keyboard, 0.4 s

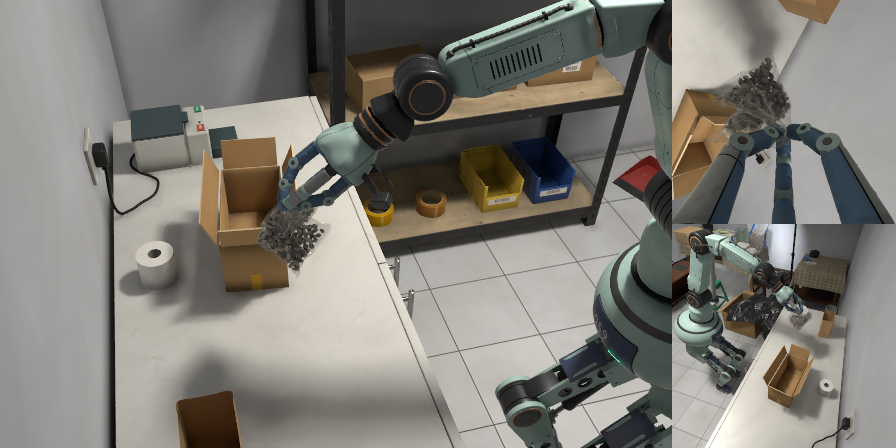R -74 661 813, -74 66 -16, -64 -75 -15, 3, tips 0 -8 148, 7 7 148, -10 5 148. Camera 973, -1 66 76, 100 1 0

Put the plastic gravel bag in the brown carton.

> a39 r10 w89 i2 e5 l3 z12
